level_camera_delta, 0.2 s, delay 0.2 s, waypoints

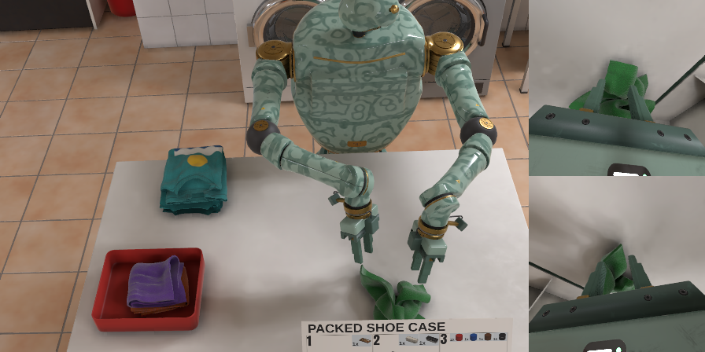R 148 1380 1086, 9 95 -29, 59 18 78, 40. L 278 1381 1020, -18 95 -25, 16 -22 -96, 40. Base. Camera 1455, -5 71 71, 100 8 0

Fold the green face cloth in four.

R512510490500500500498 L500508501502503496500 B500500500
